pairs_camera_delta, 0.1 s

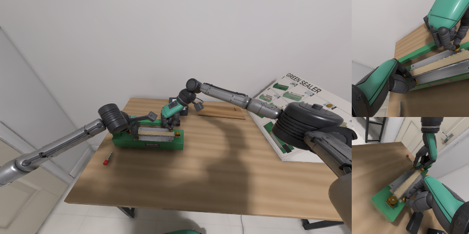R -27 47 566, -3 75 66, -97 13 -20, 0, tips 11 37 124, 17 53 125, 7 43 75, -10 40 66, -21 39 60. L -178 80 522, -2 75 66, 21 65 -73, 0, tips 17 -39 124, 16 -56 126, 6 -44 75, -10 -40 66, -21 -39 59. Base. Head -10 33. Camera 491, 2 -76 -65

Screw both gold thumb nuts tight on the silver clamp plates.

R: position x=+2 y=+7 z=+8 rotation rx=-1.1 ry=+19.7 rz=+16.9 thumb thumb_x=+3 thumb_y=+0 thumb_z=+0 index index_x=-1 index_y=+3 index_z=+1 ring ring_x=+0 ring_y=+0 ring_z=+0 little little_x=-1 little_y=+0 little_z=-1 | L: position x=+1 y=+9 z=+6 rotation rx=-1.6 ry=+19.7 rz=+16.9 thumb thumb_x=-3 thumb_y=+2 thumb_z=+1 index index_x=+0 index_y=+0 index_z=+0 middle middle_x=+0 middle_y=+0 middle_z=+0 ring ring_x=+0 ring_y=+0 ring_z=+1 little little_x=+0 little_y=+0 little_z=+0 | base forward=+0 left=+0 turn_left=+0.0
